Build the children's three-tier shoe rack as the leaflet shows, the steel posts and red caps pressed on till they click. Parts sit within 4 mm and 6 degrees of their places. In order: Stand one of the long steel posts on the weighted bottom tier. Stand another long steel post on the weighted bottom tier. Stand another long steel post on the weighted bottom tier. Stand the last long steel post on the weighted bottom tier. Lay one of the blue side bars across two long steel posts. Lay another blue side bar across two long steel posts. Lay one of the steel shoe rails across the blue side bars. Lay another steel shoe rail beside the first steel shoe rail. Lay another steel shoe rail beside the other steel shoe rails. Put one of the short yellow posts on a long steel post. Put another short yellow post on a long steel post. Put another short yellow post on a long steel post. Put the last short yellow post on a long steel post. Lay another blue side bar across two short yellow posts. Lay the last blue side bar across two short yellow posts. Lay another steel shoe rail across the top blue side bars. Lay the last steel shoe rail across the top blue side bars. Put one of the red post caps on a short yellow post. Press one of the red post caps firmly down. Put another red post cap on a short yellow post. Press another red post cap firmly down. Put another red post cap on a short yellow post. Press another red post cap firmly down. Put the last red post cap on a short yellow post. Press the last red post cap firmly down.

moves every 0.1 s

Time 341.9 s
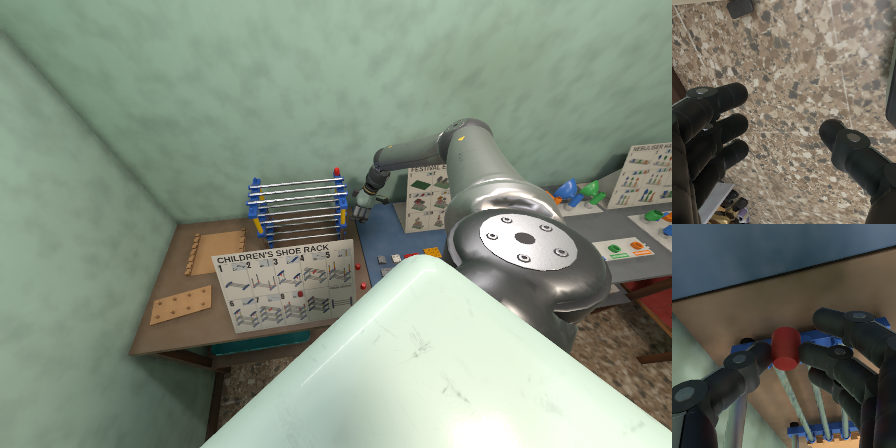C552 R526679411472596501496500400015t500484645i523528645m500516643r477524646e571562356 L482770133502591458526540588050t500534645i523467647m500467647r477467647e456633177 E459552

R499442499500506500500
R500440499500506500500
R500439499500507500500
R500439499499508500500e518479491
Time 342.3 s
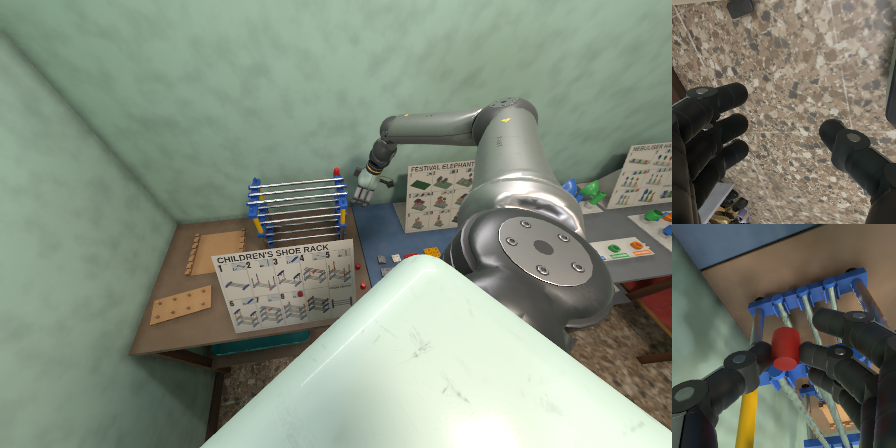C552 R525654411472596504486501401015t500484645i523528645m500517643r477524646e583551352 L481770133502591458526540588050t500534645i523467647m500467647r477467647e456633177 E459552

R500440498499508500500
R498439497499509500500
R497440495499512499500
R493442488499517500500
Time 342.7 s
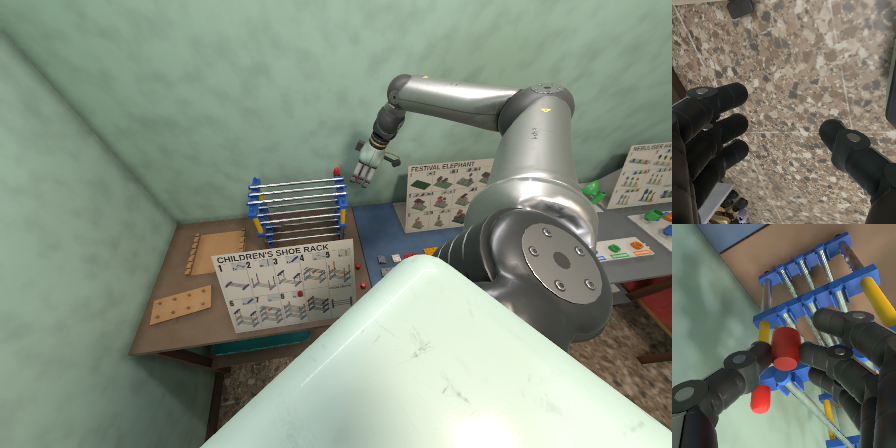C552 R525628410473596508472500404015t500484645i523528645m500517643r477524646e589544348 L481770133502591458526540588050t500534645i523467647m500467647r477467647e455633177 E459552

R489447480500523500500
R484462473500529500500
R480480467499532500500
R477496463499532500500
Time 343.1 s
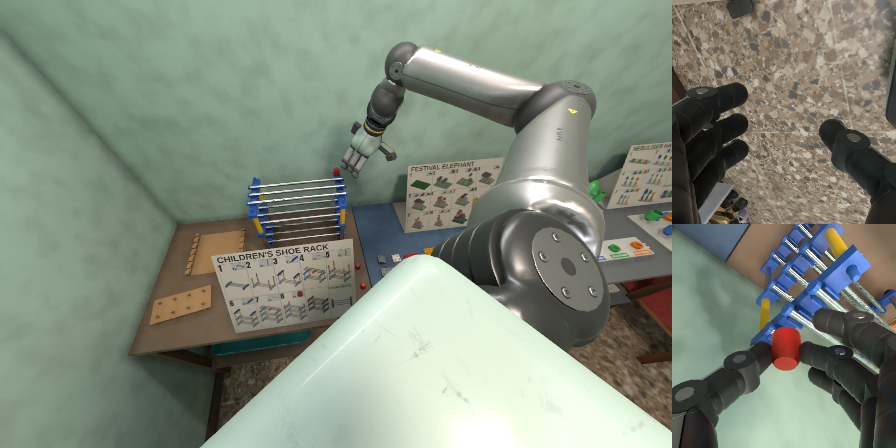C552 R518611400478596518436500424015t500484645i523528645m500517643r477524646e593543345 L481770133502591458526540588050t500534645i523467647m500467647r477467647e455633178 E459552

R476507464499530500500e490494506
R481519471499523500500
R487525479499515500500
R494524487499508500500
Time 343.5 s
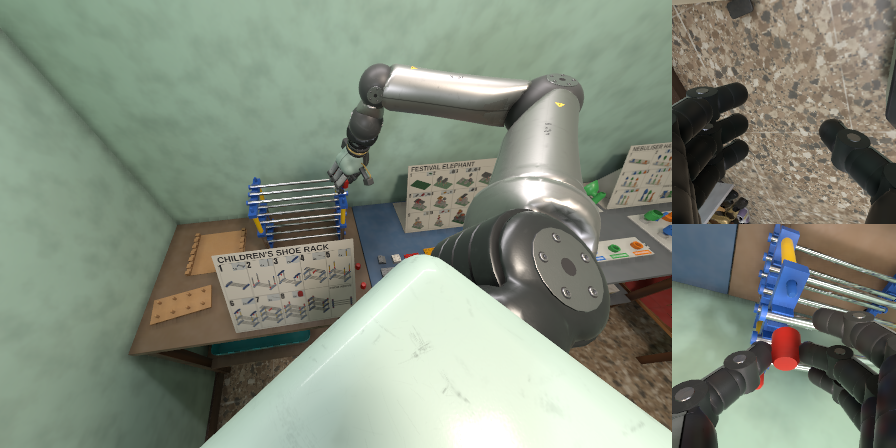C552 R511619388487596525413501451015t500484645i523528645m500517643r477524646e589542348 L482770133502591458526540588050t500534645i523467647m500467647r477467647e455633178 E459552

R497517495500503501500
R500509497
hold
hold
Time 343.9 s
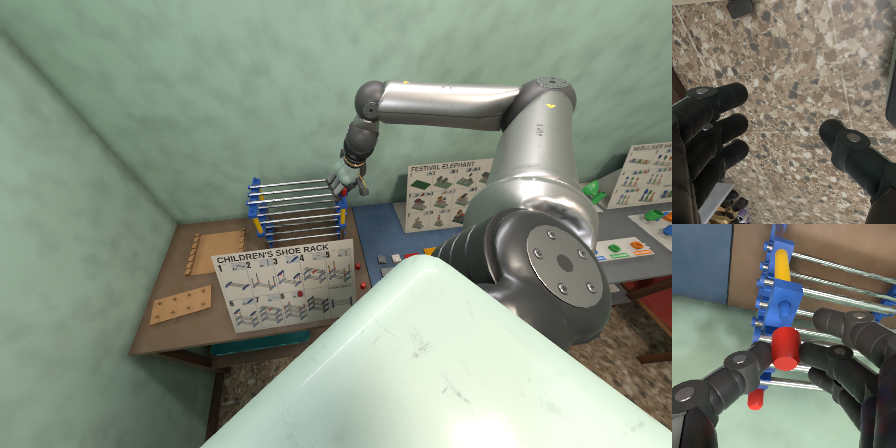C552 R510624387487596525412500453015t500484645i523528645m500517643r477524646e588543349 L481770133502591458526540588050t500534645i523467647m500467647r477467647e455633177 E459552

hold
hold
hold
R500503498501500498500
R499506497502500497500
